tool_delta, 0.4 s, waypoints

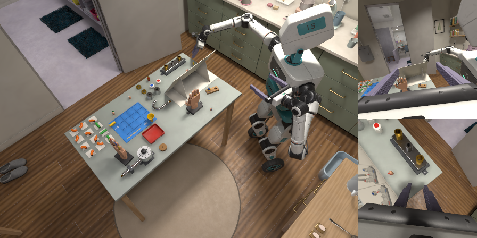R 21 1443 1613, -41 91 2, 5 0 100, 42. L 384 1054 930, -54 11 84, 84 2 54, 128. Base. Camera 1526, -6 83 55, 100 7 0

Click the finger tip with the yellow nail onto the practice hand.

R494467516500500500501 L500500500 B500500500
